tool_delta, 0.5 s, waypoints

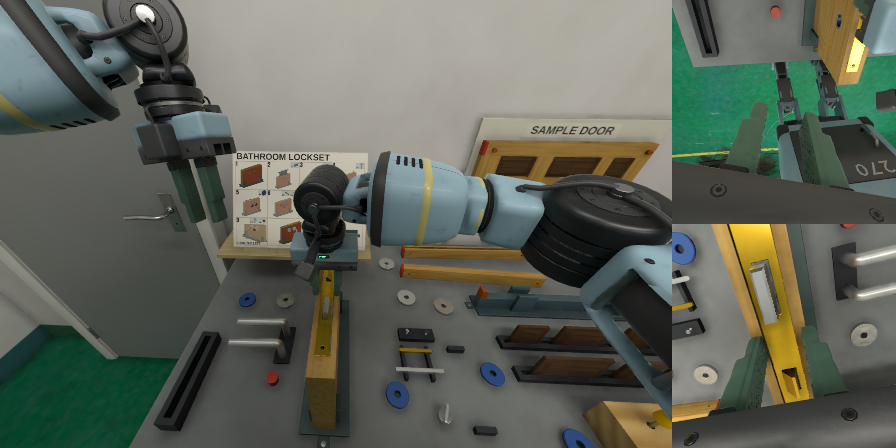R -19 372 318, 0 100 2, -100 0 4, 31. L -180 177 285, 12 96 -27, 95 -19 -25, 28. Base. Head 2 35. Camera 1429, 0 57 82, 100 0 0

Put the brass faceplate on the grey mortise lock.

R500498495500500500501 L500500499500500501500 B500500499 E500500
